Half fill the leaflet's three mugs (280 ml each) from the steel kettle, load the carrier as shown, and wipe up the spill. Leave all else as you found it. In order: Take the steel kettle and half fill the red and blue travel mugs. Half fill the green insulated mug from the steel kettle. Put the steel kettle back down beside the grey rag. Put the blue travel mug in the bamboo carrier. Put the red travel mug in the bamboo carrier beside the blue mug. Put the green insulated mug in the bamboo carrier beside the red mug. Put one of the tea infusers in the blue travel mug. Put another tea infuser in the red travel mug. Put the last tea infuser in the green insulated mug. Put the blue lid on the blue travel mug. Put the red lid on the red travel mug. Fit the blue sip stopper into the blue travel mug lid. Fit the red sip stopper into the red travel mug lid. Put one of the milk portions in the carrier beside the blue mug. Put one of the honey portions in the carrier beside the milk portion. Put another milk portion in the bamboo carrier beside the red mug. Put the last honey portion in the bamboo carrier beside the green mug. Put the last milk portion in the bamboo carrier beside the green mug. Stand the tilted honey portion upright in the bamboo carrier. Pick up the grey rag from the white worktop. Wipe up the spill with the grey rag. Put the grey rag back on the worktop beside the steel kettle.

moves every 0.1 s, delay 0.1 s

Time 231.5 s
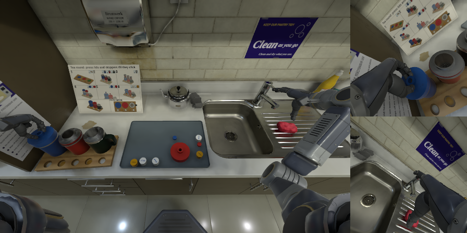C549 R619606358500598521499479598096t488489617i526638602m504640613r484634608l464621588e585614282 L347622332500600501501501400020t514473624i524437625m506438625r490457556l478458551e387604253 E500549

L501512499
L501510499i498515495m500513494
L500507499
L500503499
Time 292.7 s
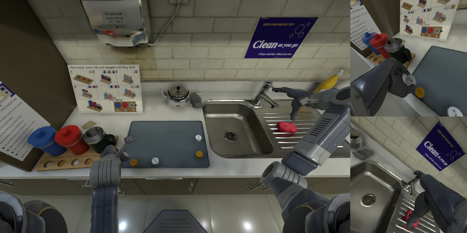C549 R619606358500598521499479598096t488489617i526638602m504640613r484634608l464621588e584614282 L435639314519594529584500446015t515473624i516431625m506456563r490459557l479460552e463627216 E500549

L446500498500492501500
L446500497500492500500
L446500497500492500500
L446500497500492500500
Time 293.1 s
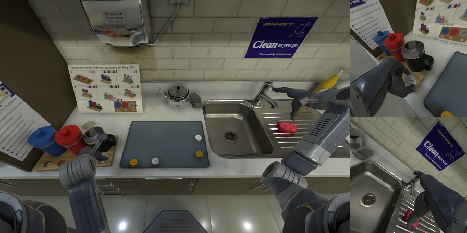C549 R619606358500598521499479598096t488489617i526638602m504640613r484634608l464621588e584614281 L411639313515594531590500456015t515473624i516431625m506455563r490458556l478459551e460631226 E500549

L446500497500491500500
L446499497500491501500
L447499497500492501500
L447500497500492500500
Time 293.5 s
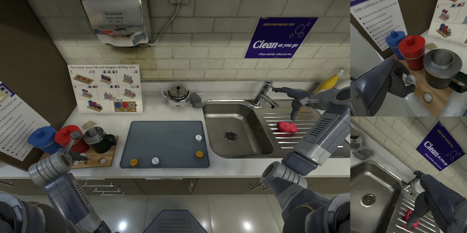C549 R619606358500598521499479598096t488489617i526638602m504640613r484634608l464621588e584614281 L391639313512594532594500466015t515473624i516431625m506455563r490458556l478459551e453633235 E500549

L447500497500492500500
L447499497500492501500
L447499497501492501500
L447500497501492501500e468495515
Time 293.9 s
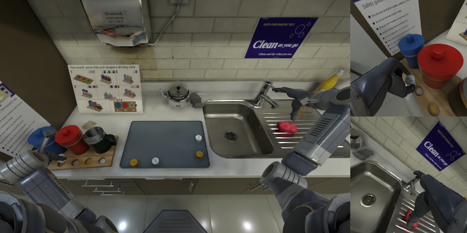C549 R619606357500598521499479598096t488489617i526638602m504640613r484634608l464621588e585614281 L368639312508594533597500478015t515473624i516431625m506455563r490458556l478459551e441634245 E500549

L448504497500492501500
L453508497500492500500
L469515499500495500500
L485518499500497501500
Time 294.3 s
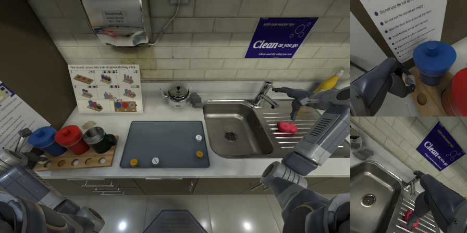C549 R619606357500598521499479598096t488489617i526638602m504640613r484634608l464621588e585614281 L346642311505594534599499488015t515473624i516431625m506455563r490458556l478459551e428631251 E500549

L496512499
hold
L501500499
hold
